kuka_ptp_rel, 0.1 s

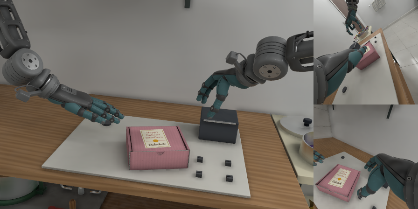R joints -35 49 -56 126 -47 -28 83, 95 -42 185, -6 41 -91, 92 38 11, 70, tips 15 4 125, 24 90 125, 7 89 126, -10 40 66. L joints -9 72 -97 105 71 38 -61, -14 266 102, 15 -10 -98, -44 88 -16, 28, tips 56 -104 74, 26 -140 101, 5 -154 102, -18 -145 98. Torso joints 678. Base. Camera -695 -105 497, 90 23 -38, 27 -96 5

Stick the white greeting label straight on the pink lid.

R: PTP_REL {A1 0.07, A2 0.02, A3 -0.03, A4 0.06, A5 0.10, A6 -0.05, A7 -0.07}
R: GRIP(70.3)
L: PTP_REL {A1 1.86, A2 -1.59, A3 0.07, A4 -0.78, A5 -0.22, A6 -1.68, A7 0.74}
